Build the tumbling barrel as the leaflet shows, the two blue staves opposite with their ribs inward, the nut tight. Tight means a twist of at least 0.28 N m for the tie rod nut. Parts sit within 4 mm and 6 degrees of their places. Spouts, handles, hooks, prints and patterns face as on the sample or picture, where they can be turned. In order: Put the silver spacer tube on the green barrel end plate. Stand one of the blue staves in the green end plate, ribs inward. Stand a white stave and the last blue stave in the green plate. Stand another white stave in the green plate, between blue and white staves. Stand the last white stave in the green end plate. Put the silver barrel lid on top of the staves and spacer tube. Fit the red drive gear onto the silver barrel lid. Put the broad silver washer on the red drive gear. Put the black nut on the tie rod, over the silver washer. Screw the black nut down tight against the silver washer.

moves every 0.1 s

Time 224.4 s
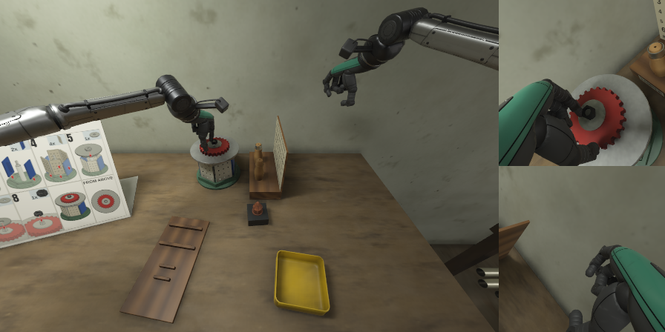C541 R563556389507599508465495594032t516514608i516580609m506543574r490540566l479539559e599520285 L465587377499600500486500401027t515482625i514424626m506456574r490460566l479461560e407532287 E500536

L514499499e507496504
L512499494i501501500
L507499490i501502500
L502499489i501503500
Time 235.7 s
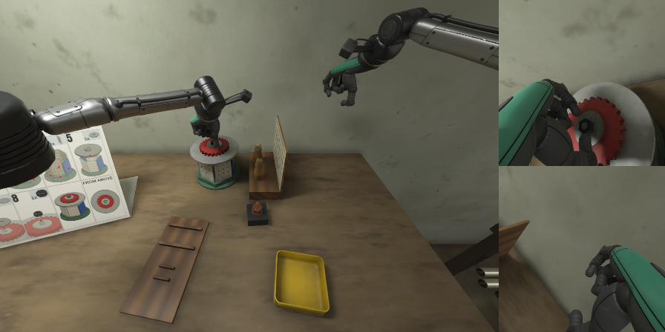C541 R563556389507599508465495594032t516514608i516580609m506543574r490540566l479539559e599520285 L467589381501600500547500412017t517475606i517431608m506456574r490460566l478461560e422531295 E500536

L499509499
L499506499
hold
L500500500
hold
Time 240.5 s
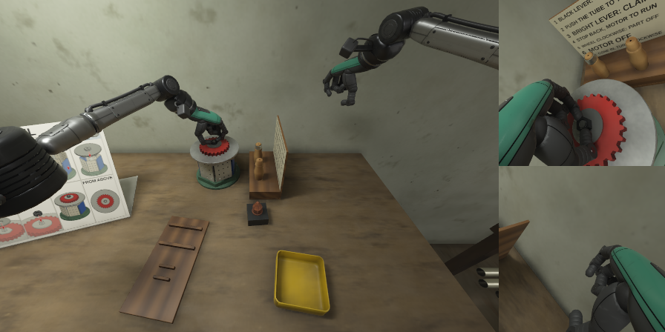C541 R563556389507599508465495594032t516514608i516580609m506543574r490540566l479539559e599520285 L467591382500600500414500449007t520469607i518439609m506455563r490457556l478458551e420542293 E500536

L502500499500510501500
L502500498499507500500
L502500498499506500500
L502500498500505501500t496484491
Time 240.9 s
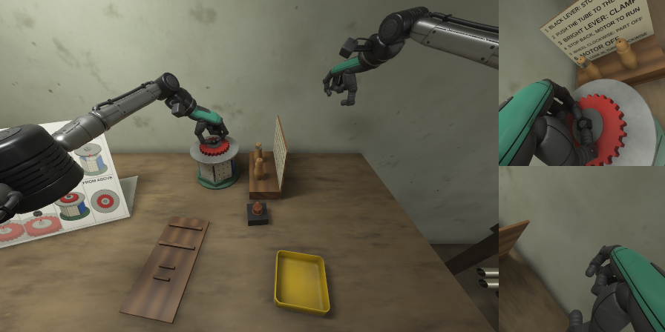C541 R563556389507599508465495594032t516514608i516580609m506543574r490540566l479539559e599520285 L468591382500600500408500461007t521469607i518439609m506455563r490457556l478458551e424542295 E500536

L502500499500505501500
L501500499500505500500
L501499499500500500500
hold
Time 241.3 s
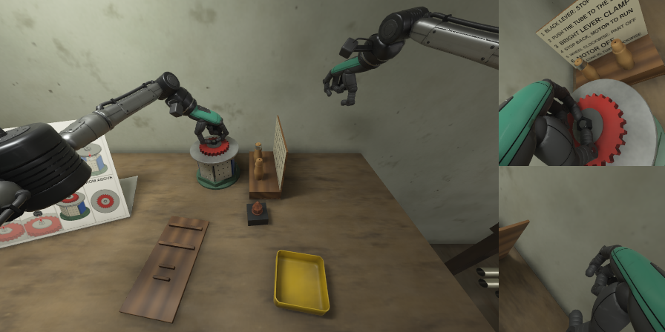C541 R563556389507599508465495594032t516514608i516580609m506543574r490540566l479539559e599520285 L467591382500600501406500466007t521469607i518439609m506455563r490457556l478458551e426542296 E500536

hold
hold
hold
Lt496486492i503515490
Lt498494497i501507496
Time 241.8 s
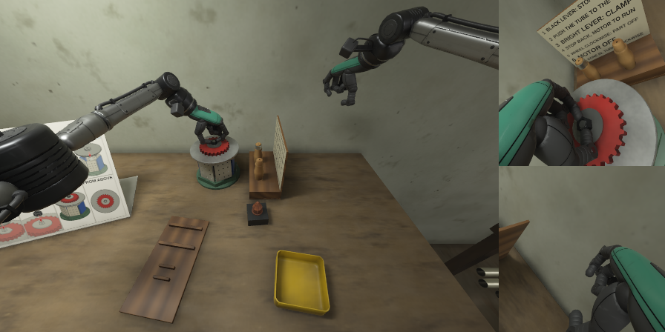C541 R563556389507599508465495594032t516514608i516580609m506543574r490540566l479539559e599520285 L468591382500600500407500464007t521469607i519439609m506455563r490457556l478458551e425542295 E500536

Lt500501500i499500500
L500500499i497499500
Lt501502500i499498500
L500500500t500503500i499497499
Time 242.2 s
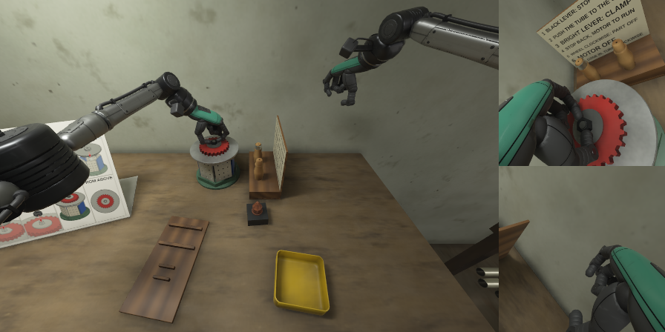C541 R563556389507599508465495594032t516514608i516580609m506543574r490540566l479539559e599520285 L468591382500600500407500465009t521471607i518438609m506455563r490457556l478458551e426542296 E500536

Lt500505500i499495500m500500501
Lt497507499i499493499m500501505r500501502l500500503
Lt497504499m500502507r500502506l501502505
Lt498500499m500501507r500502504l501503505
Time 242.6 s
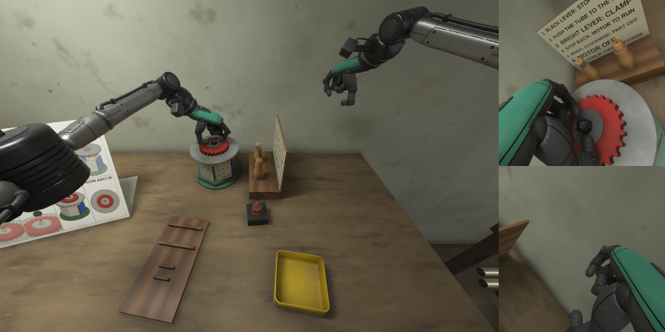C541 R563556389507599508465495594032t516514608i516580609m506543574r490540566l479539559e599520285 L468591382500600500407500465019t518477606i517431608m506456567r490458558l478459554e426542296 E500536

Lt499498500m500500506r500502506l501502504
L500495500r500501505l500500503
L500489499m500500503l500500502
L500485499t499500500l500500502
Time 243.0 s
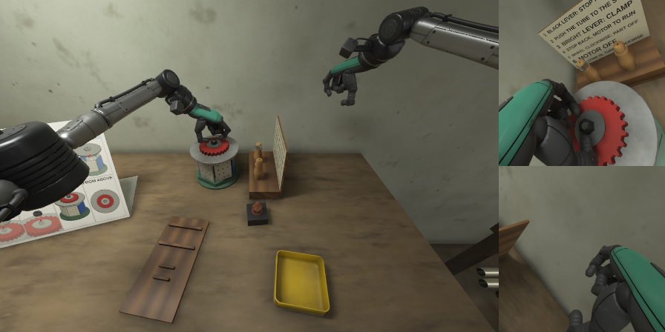C541 R563556389507599508465495594032t516514608i516580609m506543574r490540566l479539559e599520285 L468589382500600500407500464017t518476606i517430608m506457573r490460565l478461558e426541296 E500536

L499485500r500500501
L500490500
hold
L500499500
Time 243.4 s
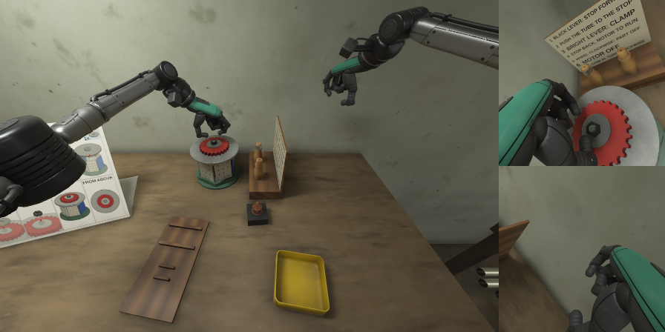C541 R563556389507599508465495594032t516514608i516580609m506543574r490540566l479539559e599520285 L468585382500600500407500464017t517476606i517430608m506457574r490460566l478461559e425540296 E500536

hold
L500500500500499500500i500501500
L500500499500497500500
L499500499500494500500
L499501499500490500500
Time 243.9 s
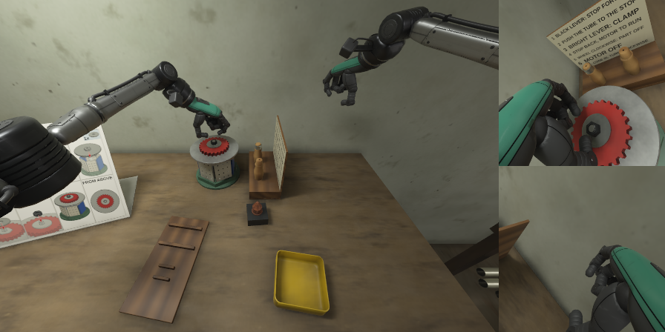C541 R563556389507599508465495594032t516514608i516580609m506543574r490540566l479539559e599520285 L467585382500600500408500460017t517476606i517431608m506457574r490460566l478461559e423540295 E500536

L500502499500486500500
L500502499500483500500
L499501499500482500500e482495493
L499501499500481499500
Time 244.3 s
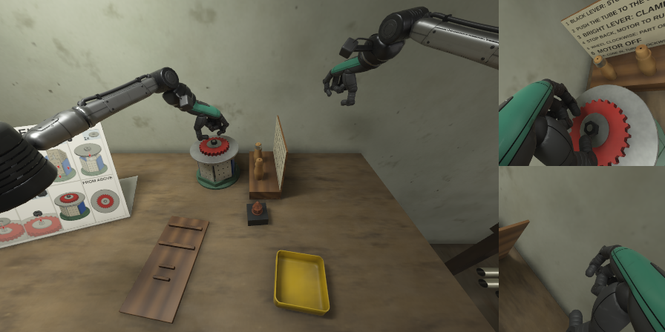C541 R563556389507599508465495594032t516514608i516580609m506543574r490540566l479539559e599520285 L467586382499600500420499439017t517476606i517431608m506457574r490460566l478461559e416539292 E500536

L500501499500481499500
L500502499500481500500
L500502499500481500500
L499502499500481500500
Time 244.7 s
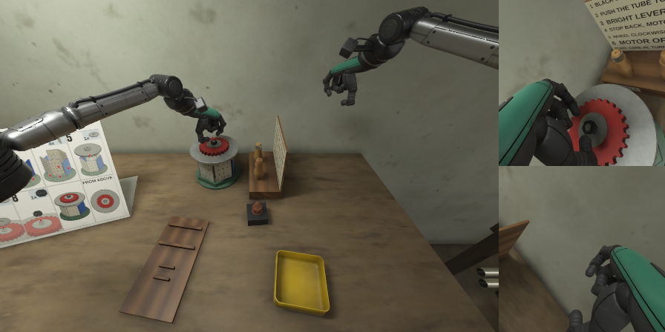C541 R563556389507599508465495594032t516514608i516580609m506543574r490540566l479539559e599520285 L467587382500600500441500419017t517476606i517431608m506457574r490460566l478461559e411537290 E500536

L499501499500481500500
L500501499500481500500
L500501499500481500500e501491501
L500502499500481500500
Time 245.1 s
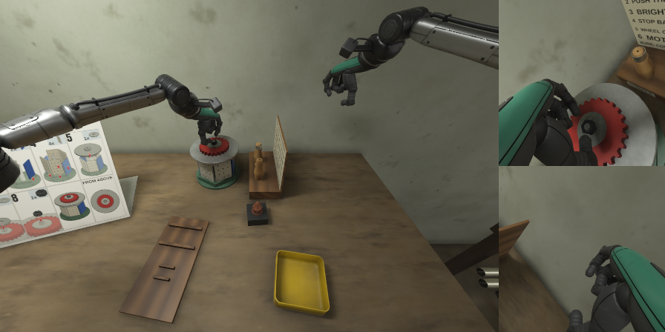C541 R563556389507599508465495594032t516514608i516580609m506543574r490540566l479539559e599520285 L467587381500600500463500407017t517476606i517431608m506457574r490460566l478461559e410534289 E500536

L500502499500481500500
L500502499500482500500
L500501499500484500500
L500501499500488500500
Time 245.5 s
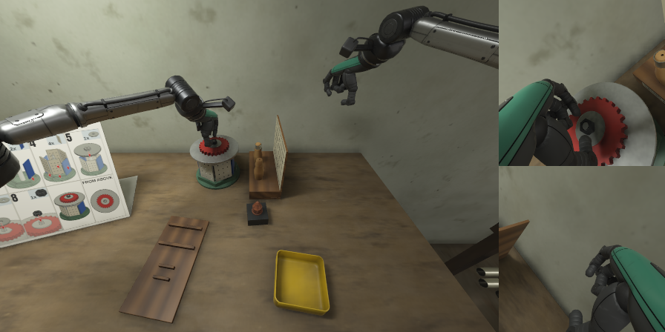C541 R563556389507599508465495594032t516514608i516580609m506543574r490540566l479539559e599520285 L467588381500600500493500400017t517476606i517431608m506457574r490460566l478461559e411533290 E500536

L500501500500491500500
L500500500500494500500
L500500500500496500500
hold
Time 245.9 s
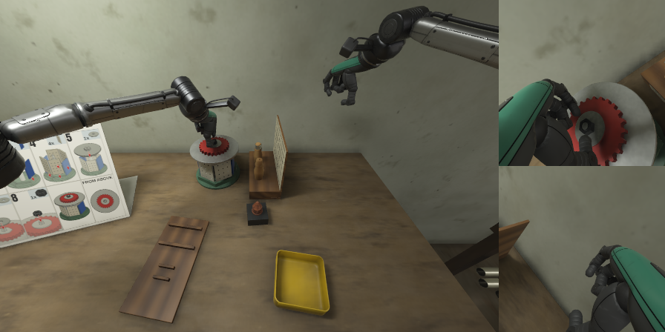C541 R563556389507599508465495594032t516514608i516580609m506543574r490540566l479539559e599520285 L467588381500600500503500400017t517476606i517431608m506457574r490460566l478461559e413533291 E500536

hold
hold
L499504499
L499508499
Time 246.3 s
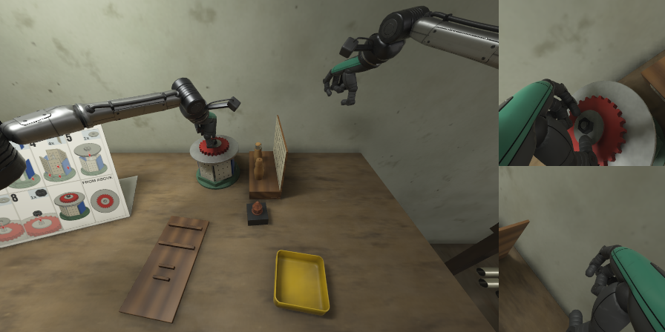C541 R563556389507599508465495594032t516514608i516580609m506543574r490540566l479539559e599520285 L467590381500600500503500400017t517476606i517431608m506457574r490460566l478461559e413533291 E500536

L500507499
hold
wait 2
Lt501495500i501505500
hold
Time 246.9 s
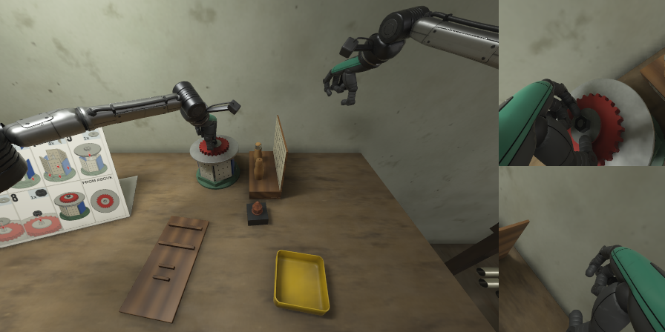C541 R563556389507599508465495594032t516514608i516580609m506543574r490540566l479539559e599520285 L467591381500600500503500400016t517475606i517432608m506457574r490460566l478461559e413534291 E500536

Li501505500
Lt500498500i500505500
Li500505500
Lt500498500i500499500
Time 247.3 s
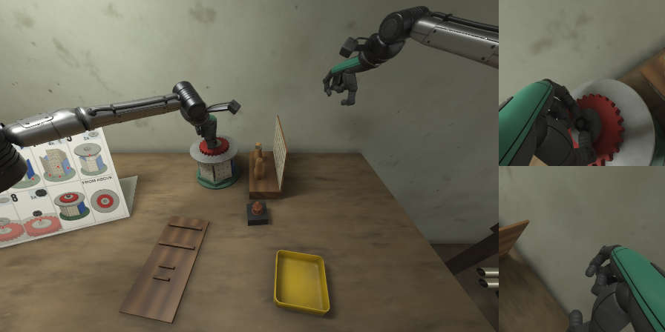C541 R563556389507599508465495594032t516514608i516580609m506543574r490540566l479539559e599520285 L467591381500600500503500400008t517470606i518437608m506457574r490460566l478461559e413534291 E500536

Lt500497500
Lt500496500
Lt500496500
Lt500498498i500504498
Lt501492495i502511495m500500497r500500498l501500498
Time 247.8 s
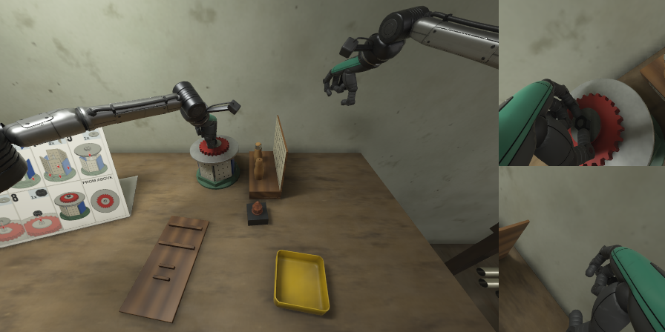C541 R563556389507599508465495594032t516514608i516580609m506543574r490540566l479539559e599520285 L467591381500600500503500400006t517467607i518436608m506457574r490460566l478461559e413534291 E500536

Lt502486492i503516492r500500497
L500501500t502485492m500500497l501500497
L500503500t502484492i503516492m500500497r500500497
L500505500500502500500m500500497r500500497l500500498
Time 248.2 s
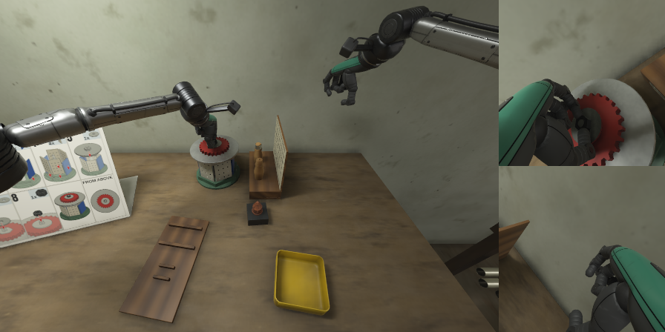C541 R563556389507599508465495594032t516514608i516580609m506543574r490540566l479539559e599520285 L467591381500600500503500400005t518467606i519437607m507457571r490460563l479461557e413534291 E500536

L501507500500506500500i500516491m500500497r500500497l500500498e498500499
L501508500500508500500m500500497r500500497l500499498
L500507500499509500500
L500507500499510500500m500500497r500499497l500499498
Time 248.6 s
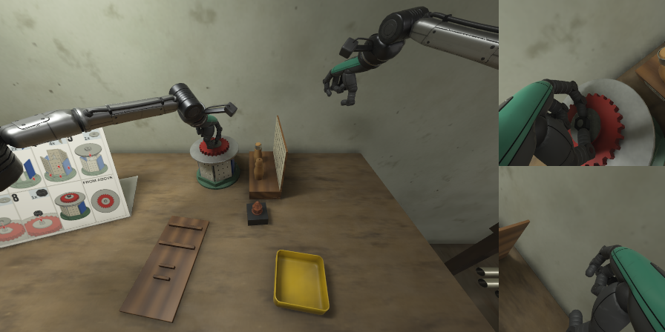C541 R563556389507599508465495593032t516514608i516580609m506543574r490540566l479539559e599520285 L466592381500600501494501400005t518467606i526438608m507457567r490460559l479460554e411534291 E500536

L500507500499510500500
L500507500499510501500
L500507500500510501500t502483492m500499498r499499499l500499498
L499507500500510500500
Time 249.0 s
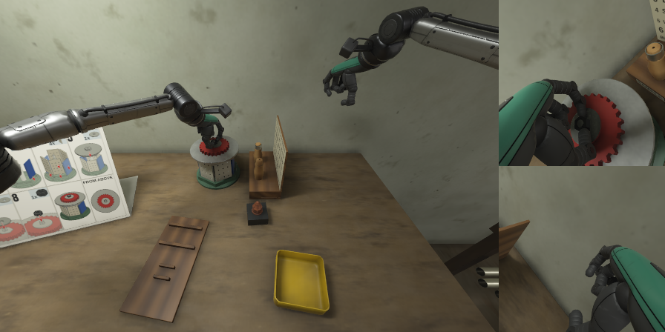C541 R563556389507599508465495593032t516514608i516580609m506543574r490540566l479539559e599520285 L467591381500600501480501402006t519468606i526438608m507456564r490459557l478459552e410535290 E500536

L499507501499510500500
L499507501499510501500t502483492i496516490m500499499r500498499
L499507500500510501500
L497507501500510501500
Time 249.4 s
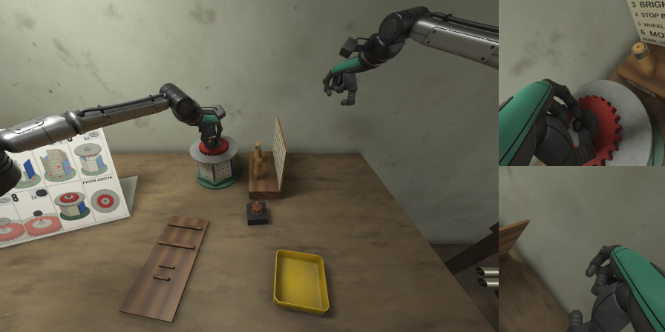C541 R563556389506599508465495593032t516514608i516580609m506543574r490540566l479539559e599520285 L467592382500600501467501406007t519468606i518437607m507455563r490457556l478458551e409536290 E500536

L496507501499509500500i503515492
L497507501499509500500
L497507501499509501500
L497507501500509501500
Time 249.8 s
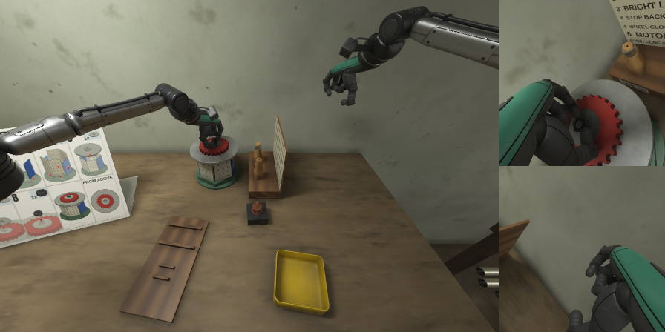C541 R563556389507599508465495593032t516514608i516580609m506543574r490540566l479539559e599520285 L467592382501600501455501410007t522468606i518437607m507455562r490457556l478458551e410538290 E500536

L497507501500510500500
L497507501499510500500
L497507501499509500500e503502502
L498507501500509500500t496484492
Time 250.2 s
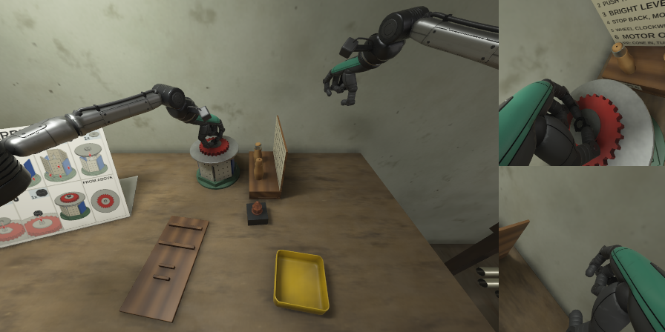C541 R563556389507599508465495593032t516514608i516580609m506543574r490540566l479539559e599520285 L467592382501600500444501417007t524468606i518437607m507455562r490457556l478458551e410539290 E500536

L498507501500510501500
L498507501500508501500
L497507501
hold
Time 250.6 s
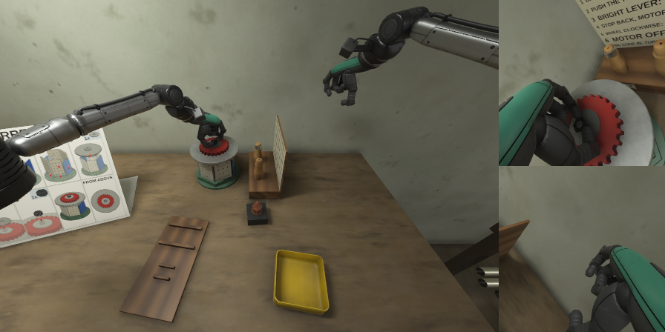C541 R563556389507599508465495593032t516514608i516580609m506543574r490540566l479539559e599520285 L467592382500600501434501424007t524468606i518437608m507455562r490457556l478458551e411540291 E500536

hold
L499501501500500500500
Lt494484492i503516491
hold
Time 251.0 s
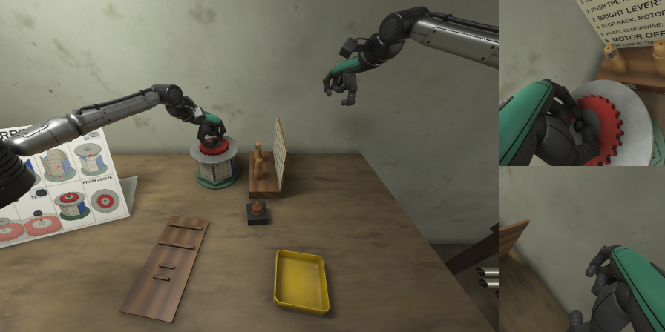C541 R563556389507599508465495594032t516514608i516580609m506543574r490540566l479539559e599520285 L467591382501600501435501424007t524468606i518437608m507455562r490457556l478458551e411540290 E500536

hold
L500500500
hold
L499500501
hold
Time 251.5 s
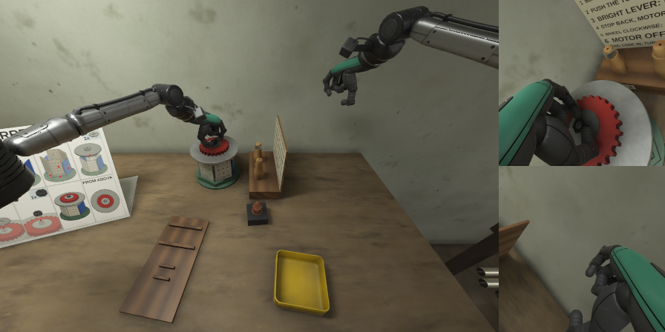C541 R563556389507599508465495594032t516514608i516580609m506543574r490540566l479539559e599520285 L468591381500600501435501424007t523468607i518437608m507455562r490457556l478458551e411539290 E500536

L500500500t494484491
hold
hold
hold
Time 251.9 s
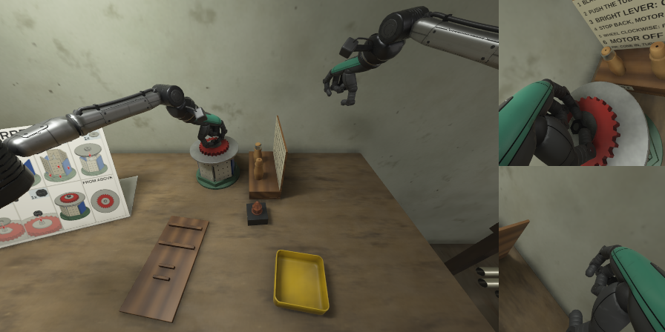C541 R563556389507599508465495594032t516514608i516580609m506543574r490540566l479539559e599520285 L468591381500600501434501425006t519467607i518439608m507455562r490457556l478458551e411539290 E500536

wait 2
Lt498488494i502511494
Lt499497498i500503498
Lt500501500i500499500
Lt500502500i500498500
Lt500503501i500497500
Lt499503500i500497500
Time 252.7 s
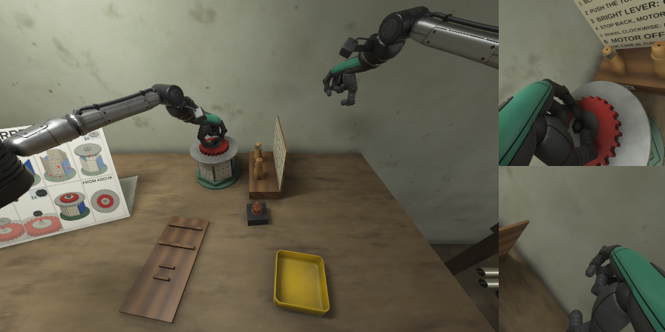C541 R563556389507599508465495594032t516514608i516580609m506543574r490540566l479539559e599520285 L468591381500600501434501425008t520469607i518437608m507455562r490457556l478458551e411539290 E500536

Lt498506500i499494500m500501502r500501502l500501501
Lt497507500m500501507r500502504l500501504
Lt497507501m500502507r500503505l501502506
Lt497504500m500501507r500501506
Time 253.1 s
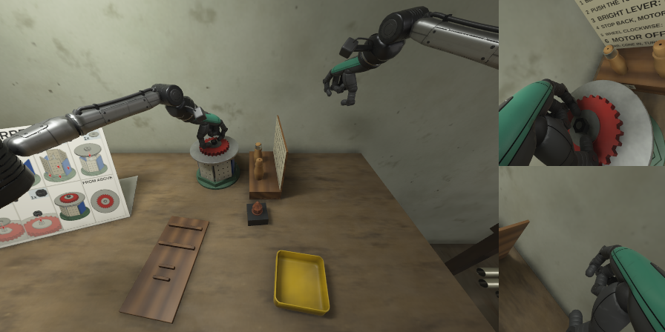C541 R563556389507599508465495594032t516514608i516580609m506543574r490540566l479539559e599520285 L468591381500600501435501424018t517477607i517431608m507456568r490459560l478460554e411539290 E500536

L499499500m500500505l500500502
L497498501499500500500t499501499r500500504l500500502
L496494502t500499499m500500502r500500502
L498490501t501498500r500500502
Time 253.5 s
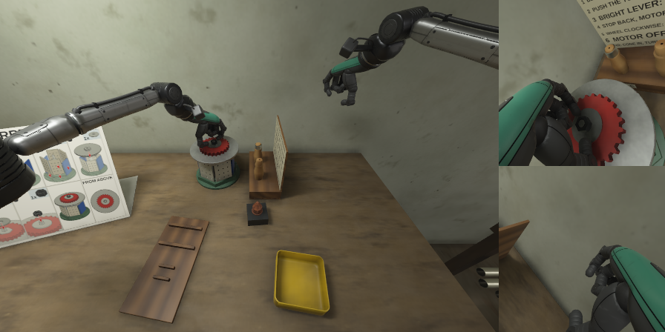C541 R563556389507599508465495594032t516514608i516580609m506543574r490540566l479539559e599520285 L467590382500600500434500424020t516478606i517431608m507457573r490460565l478461558e411539290 E500536

L500488500t501498500r500500501l500500502
L500492499t501498500
hold
Ll501500500
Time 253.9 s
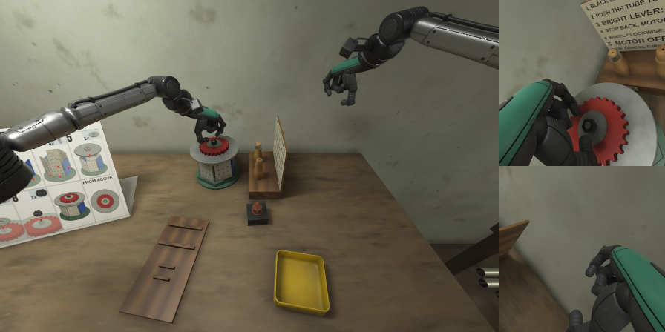C541 R563556389507599508465495594032t516514608i516580609m506543574r490540566l479539559e599520285 L466587382500600500434500424017t517475606i517431608m507457574r490460566l479461559e411538290 E500536

hold
Li500501500
L500500500500496500500i499500500
L500500500500492500500i499500500
L501500499500488500500i500499500
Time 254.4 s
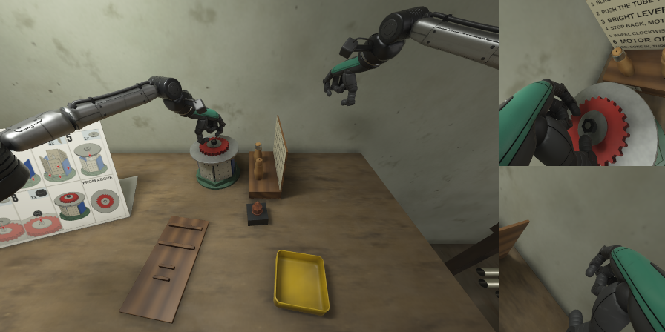C541 R563556389507599508465495594032t516514608i516580609m506543574r490540566l479539559e599520285 L466587382500600500441500419017t517475606i517431608m507457574r490460566l479461559e411537290 E500536

L500501499500485500500
L500501499500484500500
L501501499500483500500
L501501499500483501500i500501500e501490500
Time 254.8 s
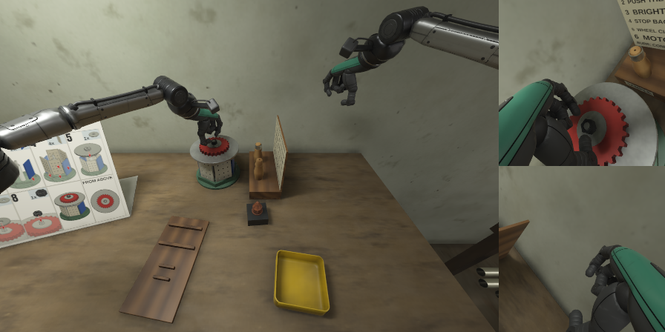C541 R563556389507599508465495594032t516514608i516580609m506543574r490540566l479539559e599520285 L467588381500600500463500407017t517475606i517430608m507457574r490460566l479461559e410535289 E500536

L500501499500483501500
L500500499500482500500
L501501499500483500500
L501501500500486500500
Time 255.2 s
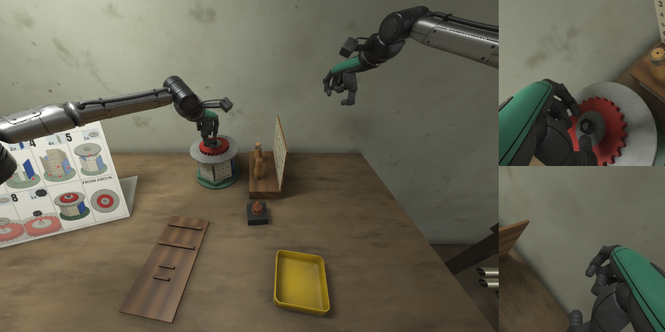C541 R563556389507599508465495594032t516514608i516580609m506543574r490540566l479539559e599520285 L467588381500600500487500401016t517475606i517431608m507457574r490460566l479461559e411532290 E500536

L500501499500489500500
L500501499500493500500
L500500499500496500500
L500500500
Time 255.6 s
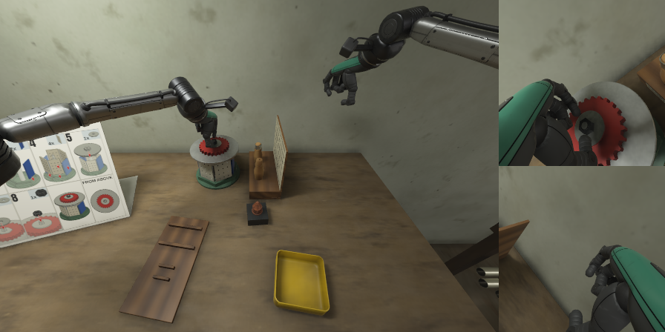C541 R563556389507599508465495594032t516514608i516580609m506543574r490540566l479539559e599520285 L467589381500600500497500400016t517475606i517431608m507457574r490460566l479461559e412532290 E500536

hold
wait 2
L500504499
L500508499
hold
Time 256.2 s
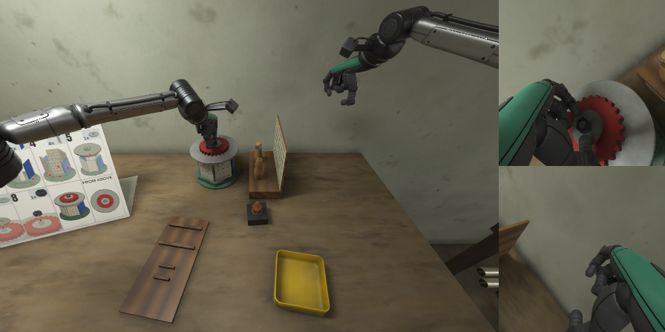C541 R563556389507599508465495594032t516514608i516580609m506543574r490540566l479539559e599520285 L467591381500600500497500400016t517475606i517431608m507457574r490460566l479461559e412533290 E500536

L500502500
hold
hold
hold
Lt500498500i500503500
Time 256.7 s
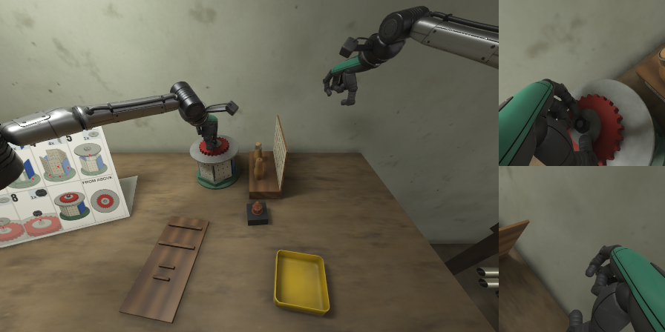C541 R563556389507599508465495594032t516514608i516580609m506543574r490540566l479539559e599520285 L467591381500600500497500400016t517475606i517431608m507457574r490460566l479461559e412533290 E500536

Lt501495500i501505500
Li501505500
Li501505500
Lt500498500i500505500
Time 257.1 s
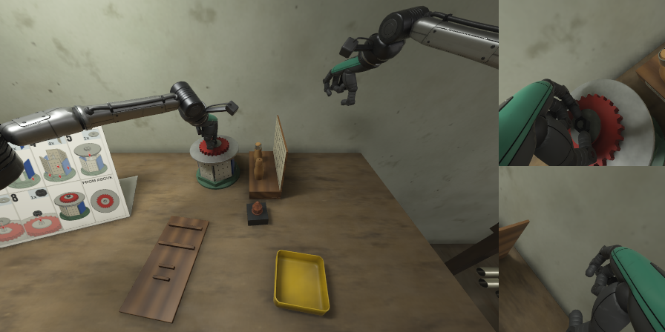C541 R563556389507599508465495594032t516514608i516580609m506543574r490540566l479539559e599520285 L467591381500600500497500400009t518471606i518437608m507457574r490460566l479461559e412533290 E500536

Lt500498500i499500500
Lt500497500
Lt500499499i501504498
Lt501493496i502511495m500500498r500500498l500500498
Lt501487494i503516492m500500497r500500497
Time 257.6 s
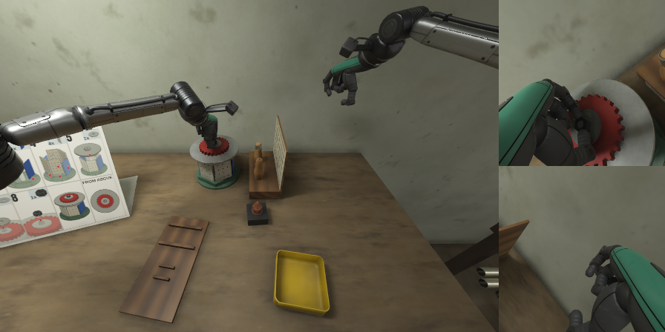C541 R563556389507599508465495594032t516514608i516580609m506543574r490540566l479539559e599520285 L467591381500600500497500400006t518469606i518439608m507457573r490460565l479461558e412533290 E500536

Lt501486493i503517491m500500497l501500497
L500502499t502484493m500500497r500500497
L500505499500501500500t501484492i503517490m500500497r500500497l501500498
L501506499500504500500t501484492i501517490m500500497r500500497l500500498
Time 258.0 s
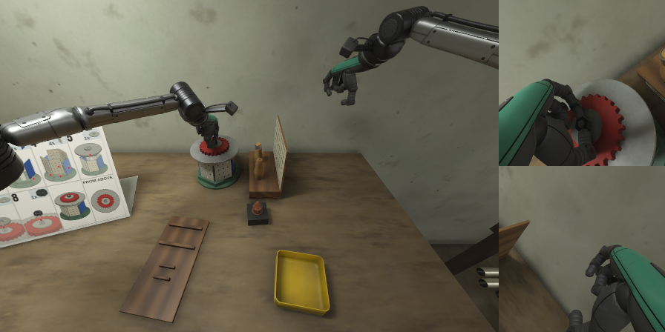C541 R563556389507599508465495593032t516514608i516580609m506543574r490540566l479539559e599520285 L467591381500600501496501400006t518468606i520439608m507457569r490460561l479460555e412533291 E500536

L500508500499508500500m500500497r500500497l500500498
L500508500499509500500
L499508500500509500500m500500497r500499497l500499498e497501499
L499508500499510500500
